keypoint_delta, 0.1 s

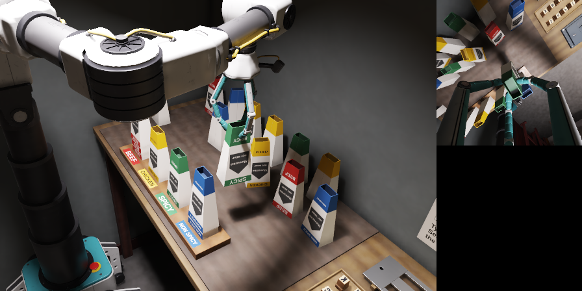R 63 496 776, 1 100 -1, -59 0 -81, 32, tips 0 -22 199, 22 13 199, -18 9 199. Base. Camera 1616, 2 58 82, 100 -3 0

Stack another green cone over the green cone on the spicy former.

R471468522499501475496500522t500503499i492495498m506499499 B500500500
